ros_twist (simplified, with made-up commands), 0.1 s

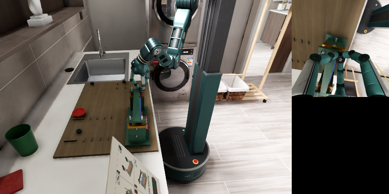R 371 274 176, 0 0 -100, -95 31 0, 19, tips 0 -15 151, 13 8 151, -19 11 152. Base. Camera 410 1110 672, -6 -83 -56, -100 9 -2

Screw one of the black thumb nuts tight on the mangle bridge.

twist: {linear: {x: 0.000, y: 0.000, z: 0.000}, angular: {x: 0.00, y: 0.00, z: 0.00}}
gripper: {position: 0.004}
thumb: {thumb_x: 0.005, thumb_y: -0.080, thumb_z: 0.055}
index: {index_x: 0.105, index_y: 0.045, index_z: 0.090}
middle: {middle_x: -0.126, middle_y: 0.071, middle_z: 0.110}
cmd_vel: {linear: {x: 0.000, y: 0.000}, angular: {z: 0.00}}
